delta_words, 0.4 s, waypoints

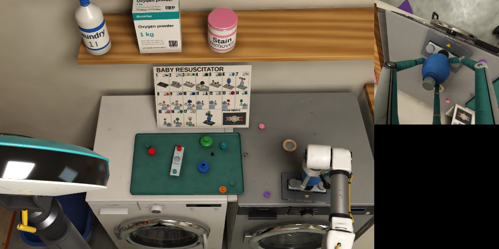R 433 1428 666, 20 95 23, -97 16 19, 71, tips 0 -41 199, 36 22 199, -36 22 199. Base. Camera 1564, -3 84 54, 100 4 0

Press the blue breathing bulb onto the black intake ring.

R right 1 down 2 ccw 10 close 15t501514498i476487494m522489495 B500500500
